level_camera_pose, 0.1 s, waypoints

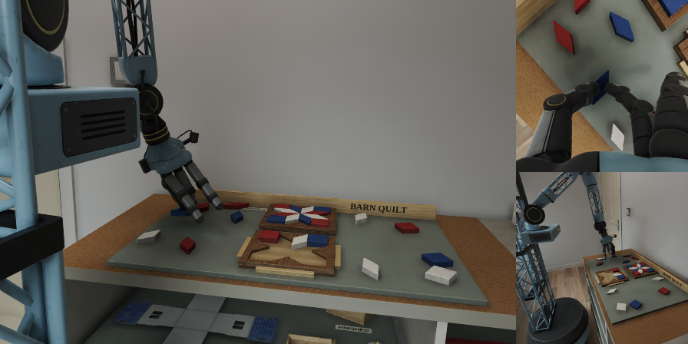R -176 316 1083, 31 92 24, 62 0 -79, 8, tips 0 -17 176, 30 112 168, 0 15 179, -30 117 163. Camera 391, 1 21 98, 100 -2 0
R456579521531592524562500421008t500500500i500500500m500500500r500500500

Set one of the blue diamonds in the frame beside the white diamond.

R464574517524592529577500436000t500504499i500507495m500494498r500496504
